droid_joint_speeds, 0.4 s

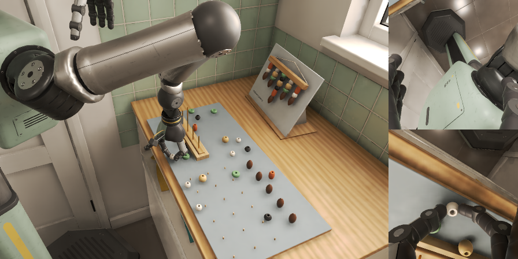R joints -54 133 27 134 -47 -4 63, 367 -277 33, 0 3 -100, -15 99 3, 13, tips 0 -17 144, 23 92 138, 0 14 145, -23 92 138. L joints 162 -12 -95 82 -65 84 -127, 227 -169 481, -22 3 -98, -82 -55 17, 126, tips 0 76 145, 23 -74 147, 0 -74 147, -23 -74 147. Torso joints 755. Camera -141 -803 728, 60 50 -63, 65 -76 1

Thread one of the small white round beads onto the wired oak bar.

[0.25, -0.02, 0.01, 0.05, -0.10, 0.21, -0.21, 1.00, 0.000, 0.000, 0.000, 0.000, -0.003, 0.003, 0.000, -0.003, -0.001, 0.000, -0.003, 0.003, 0.00, 0.00, 0.00, 0.00, 0.00, 0.00, 0.00, 0.00, 0.000, 0.000, 0.000, 0.000, 0.000, 0.000, 0.000, 0.000, 0.000, 0.000, 0.000, 0.000, 0.000]
